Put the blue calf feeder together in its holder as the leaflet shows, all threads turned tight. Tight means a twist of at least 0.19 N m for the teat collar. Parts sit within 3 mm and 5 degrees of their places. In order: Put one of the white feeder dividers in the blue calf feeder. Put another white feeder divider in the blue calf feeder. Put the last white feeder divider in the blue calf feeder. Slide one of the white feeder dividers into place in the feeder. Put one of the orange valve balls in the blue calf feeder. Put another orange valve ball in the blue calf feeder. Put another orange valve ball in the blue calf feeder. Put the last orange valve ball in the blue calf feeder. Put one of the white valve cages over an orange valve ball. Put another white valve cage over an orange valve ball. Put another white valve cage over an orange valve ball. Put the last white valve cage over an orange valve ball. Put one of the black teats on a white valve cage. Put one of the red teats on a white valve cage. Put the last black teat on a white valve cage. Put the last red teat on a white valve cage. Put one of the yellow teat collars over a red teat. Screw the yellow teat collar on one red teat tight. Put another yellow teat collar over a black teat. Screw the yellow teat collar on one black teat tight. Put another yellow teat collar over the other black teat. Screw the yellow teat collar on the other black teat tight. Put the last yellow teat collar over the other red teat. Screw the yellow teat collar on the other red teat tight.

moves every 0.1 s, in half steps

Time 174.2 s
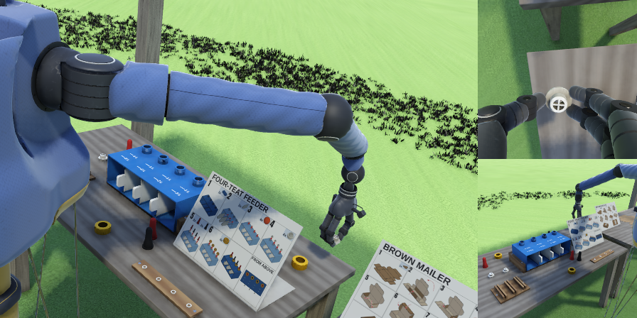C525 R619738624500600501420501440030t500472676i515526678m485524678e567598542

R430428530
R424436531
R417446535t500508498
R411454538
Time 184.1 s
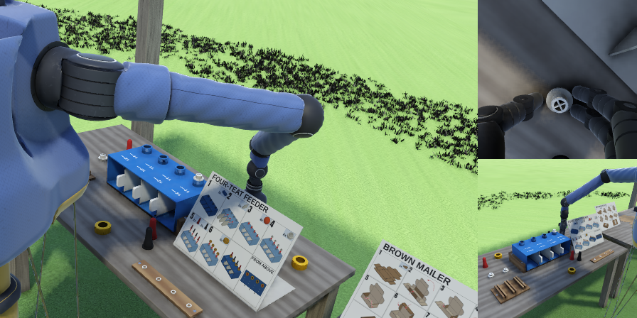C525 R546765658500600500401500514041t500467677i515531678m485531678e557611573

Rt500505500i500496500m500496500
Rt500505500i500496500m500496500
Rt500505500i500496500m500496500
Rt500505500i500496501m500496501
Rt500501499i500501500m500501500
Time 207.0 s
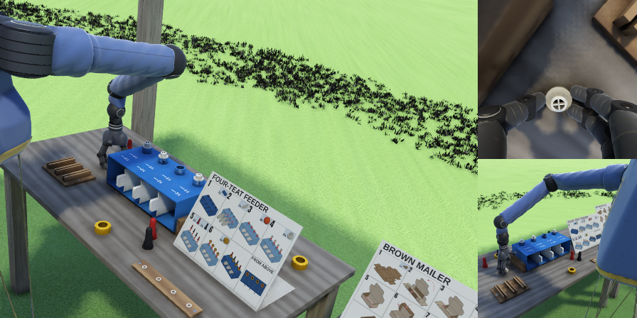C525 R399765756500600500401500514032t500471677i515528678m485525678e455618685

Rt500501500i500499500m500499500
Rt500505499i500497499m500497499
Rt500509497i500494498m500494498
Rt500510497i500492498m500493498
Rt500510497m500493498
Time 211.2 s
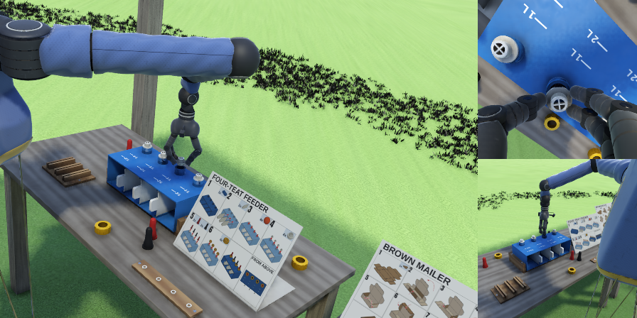C525 R475720697500600500401500514030t500473676i515527678m485525678e510586606

R497524492
R497516496
R498508498
hold
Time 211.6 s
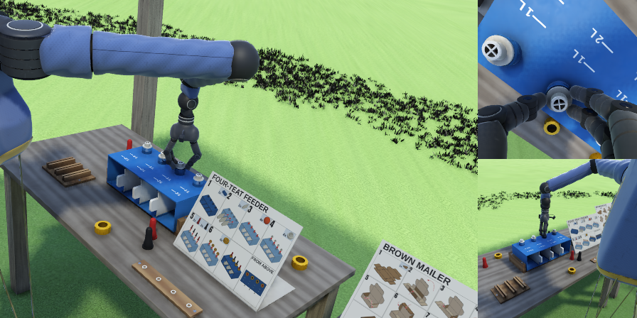C525 R476723697500600500401500514030t500473676i515527678m485525678e510589607

Rt500506498i500494498m500495498
Rt500502500i500498500m500498500
Rt500499500i500501500m500501500
Rt500498500i500502500m500502500
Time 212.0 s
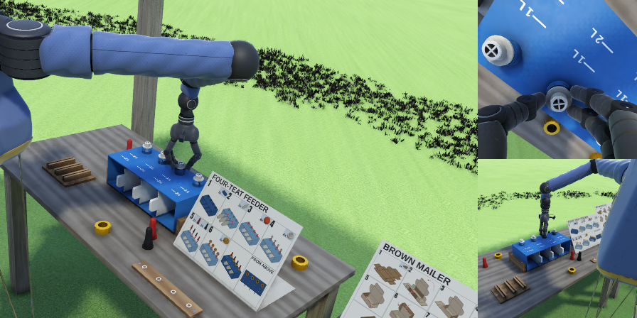C525 R476723697500600500401500514033t500471677i515528678m485526678e510589607

Rt500497500i500504500m500504500
Rt500496500i500504500m500504500
Rt500496500i500504500m500506500
Rt500497500i500502500
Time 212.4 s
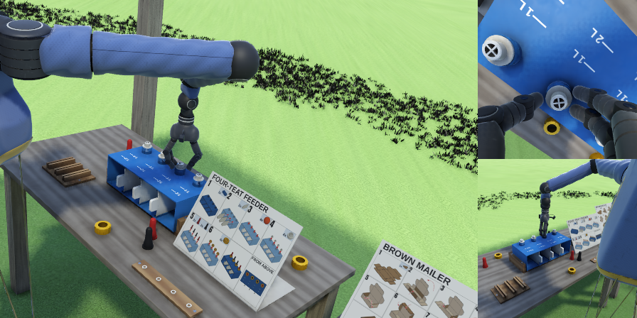C525 R476723697500600500401500514042t500467677i515532678m485531678e510589607

Rt500498500
hold
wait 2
R495486495
R493474485
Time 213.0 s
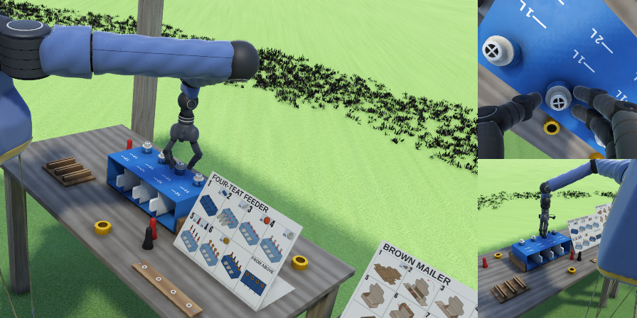C525 R475722697500600500401500514044t500466677i515533678m485533678e510588606

R489468461e506488466
R485470438t500498500i500502500m500502500e511486445
R482480418
R478492408
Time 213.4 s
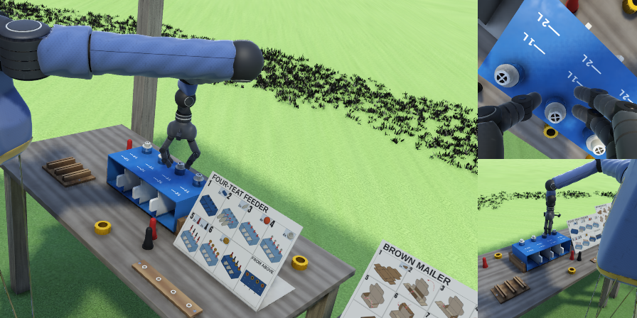C525 R473717684500600501401500514047t500465677i515534678m485534678e513586594

R477502404
R477508404
R477510404
R477512404e500512421
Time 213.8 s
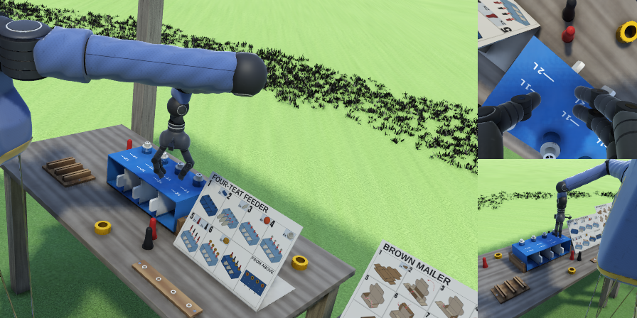C525 R468719664500600501401500514048t500464677i515535678m485535678e514590576

R478514406
R478516406
R478520406
R478526406
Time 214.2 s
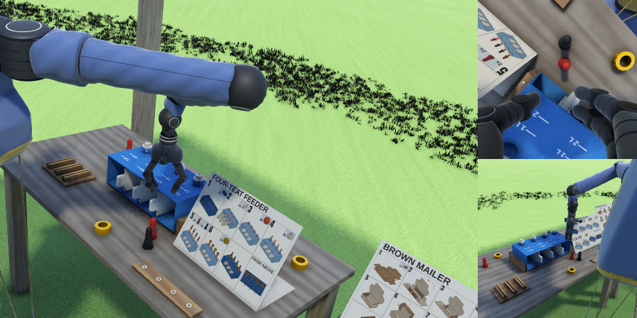C525 R464723643500600501401500514048t500464677i515535678m485535678e514594558

R479532412
R480540418
R482550430
R486558444
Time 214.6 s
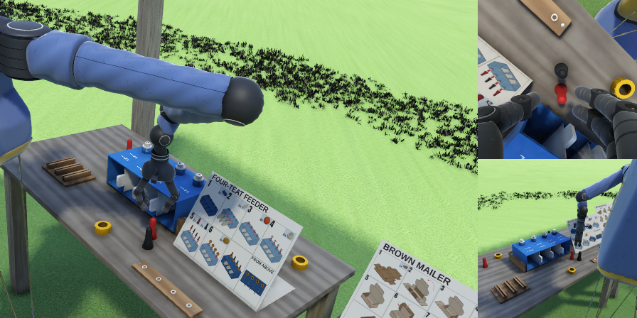C525 R460732625500600500401500514048t500464677i515535678m485535678e511597544

R490546467
R493532483
R497516492
hold
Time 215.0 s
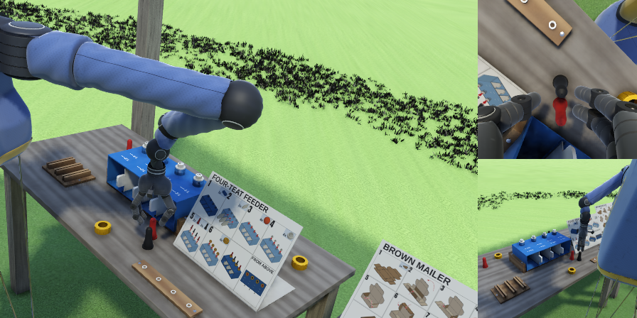C525 R459741620500600500401500514048t500464677i515535678m485535678e511599543

hold
hold
hold
hold
R496498501
